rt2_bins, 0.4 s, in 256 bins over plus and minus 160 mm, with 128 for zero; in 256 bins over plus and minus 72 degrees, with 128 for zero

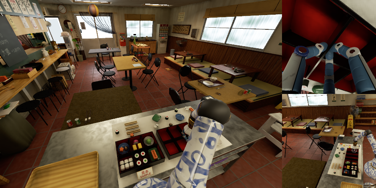R 383 -375 860, 4 -3 -100, 2 100 -3, 2, tips 0 -12 146, 6 4 146, -6 4 146. Base. Camera 24 122 1599, 79 -27 -55, -32 -95 0

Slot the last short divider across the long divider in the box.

0 128 128 127 128 128 128 245 128 119 131 137 134 133 119 134 133 128 128 128
